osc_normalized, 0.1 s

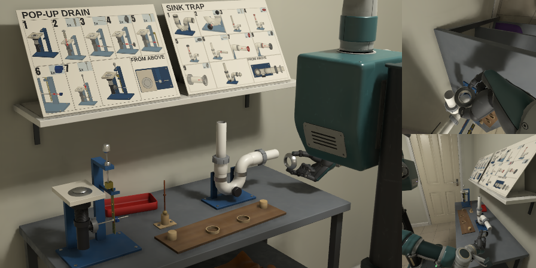R 551 -403 106, 60 78 19, 33 -2 -94, 35, tips 15 11 125, 15 79 125, 7 45 64, -10 42 57, -21 42 52. Base. Camera -657 998 757, 74 -61 -29, -64 -77 0

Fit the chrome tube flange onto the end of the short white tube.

[-0.002, 0.002, -0.001, 0.000, 0.000, 0.000, 0.58, 0.000, 0.000, 0.000, 0.000, 0.000, 0.000, 0.000, 0.000, 0.000, 0.000, 0.000, 0.000, 0.000, 0.000, 0.000, 0.000, 0.000, 0.000]
